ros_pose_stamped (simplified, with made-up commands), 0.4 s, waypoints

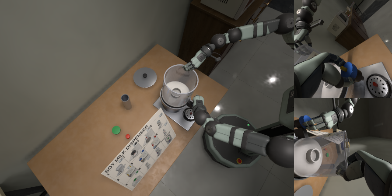R 666 66 323, 52 22 -82, 5 96 28, 0, tips 12 30 104, 17 39 104, 3 42 103, -11 47 102. L 532 180 209, 5 -20 -98, -30 93 -20, 40, tips 15 -11 104, 19 -64 105, 5 -62 106, -8 -36 47. Base. Camera 621 591 1030, 21 -35 -91, -89 -46 -3
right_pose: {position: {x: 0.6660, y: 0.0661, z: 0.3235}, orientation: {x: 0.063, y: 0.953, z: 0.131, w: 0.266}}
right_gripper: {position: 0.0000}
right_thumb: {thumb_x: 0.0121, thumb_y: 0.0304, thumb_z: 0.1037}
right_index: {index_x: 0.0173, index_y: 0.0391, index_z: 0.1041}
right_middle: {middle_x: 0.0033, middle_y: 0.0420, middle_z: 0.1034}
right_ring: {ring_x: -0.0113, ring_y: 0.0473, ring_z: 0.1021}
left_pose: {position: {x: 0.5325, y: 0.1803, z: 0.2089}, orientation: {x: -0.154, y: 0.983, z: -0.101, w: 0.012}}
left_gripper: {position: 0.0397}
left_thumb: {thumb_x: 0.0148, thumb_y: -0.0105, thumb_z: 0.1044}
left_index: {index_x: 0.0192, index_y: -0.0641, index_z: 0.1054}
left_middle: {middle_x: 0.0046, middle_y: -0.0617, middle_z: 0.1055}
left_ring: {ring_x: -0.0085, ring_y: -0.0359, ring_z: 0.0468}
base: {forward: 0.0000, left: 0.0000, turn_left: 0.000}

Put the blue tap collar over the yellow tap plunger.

right_pose: {position: {x: 0.6673, y: 0.0658, z: 0.3232}, orientation: {x: 0.067, y: 0.952, z: 0.132, w: 0.266}}
right_thumb: {thumb_x: 0.0211, thumb_y: 0.0684, thumb_z: 0.0807}
right_index: {index_x: 0.0153, index_y: 0.0221, index_z: 0.0941}
right_middle: {middle_x: 0.0045, middle_y: 0.0312, middle_z: 0.0966}
right_ring: {ring_x: -0.0093, ring_y: 0.0363, ring_z: 0.0961}
left_pose: {position: {x: 0.5323, y: 0.1808, z: 0.2088}, orientation: {x: -0.057, y: 0.993, z: -0.101, w: 0.001}}
left_gripper: {position: 0.0252}
left_thumb: {thumb_x: 0.0128, thumb_y: -0.0376, thumb_z: 0.0984}
left_index: {index_x: 0.0180, index_y: -0.0498, index_z: 0.1024}
left_middle: {middle_x: 0.0049, middle_y: -0.0490, middle_z: 0.1016}
left_ring: {ring_x: -0.0084, ring_y: -0.0354, ring_z: 0.0472}
base: {forward: 0.0001, left: 0.0001, turn_left: 0.000}
